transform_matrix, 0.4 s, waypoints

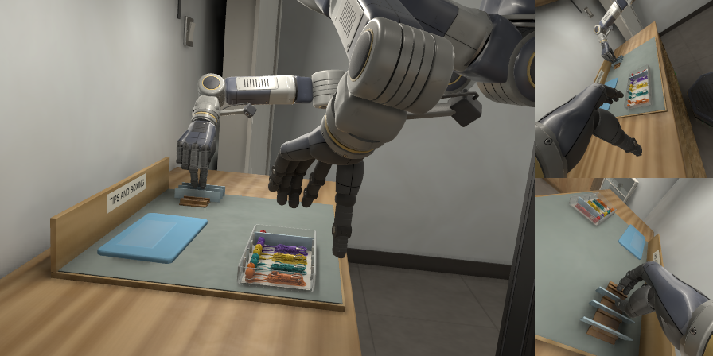R 614 -124 60, 0 10 -99, 0 99 10, 13, tips 15 33 125, 24 61 126, 6 61 125, -10 40 66, -21 39 60. L 349 393 145, 8 -18 -98, -40 89 -20, 96, tips 15 12 123, 21 -106 124, 4 -106 125, -13 -107 122, -28 -104 102. Base. Camera 359 977 313, 9 -97 -21, -99 -11 8
right matrix: -1.000 -0.002 -0.002 0.614 -0.002 0.995 0.103 -0.124 0.002 0.103 -0.995 0.060; gripper: 0.013; thumb: 0.015 0.033 0.125; index: 0.024 0.061 0.126; middle: 0.006 0.061 0.125; ring: -0.010 0.040 0.066; little: -0.021 0.039 0.060
left matrix: -0.912 -0.401 0.083 0.349 -0.409 0.894 -0.183 0.393 0.000 -0.201 -0.980 0.145; gripper: 0.096; thumb: 0.015 0.012 0.123; index: 0.021 -0.106 0.124; middle: 0.004 -0.106 0.125; ring: -0.013 -0.107 0.122; little: -0.028 -0.104 0.102
base: 0.000 0.000 0.000

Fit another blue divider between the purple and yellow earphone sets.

right matrix: -1.000 -0.002 -0.003 0.614 -0.002 0.995 0.104 -0.123 0.003 0.104 -0.995 0.042; middle: 0.006 0.061 0.126; ring: -0.010 0.041 0.066
left matrix: -0.912 -0.401 0.082 0.349 -0.410 0.894 -0.184 0.393 0.000 -0.201 -0.980 0.145
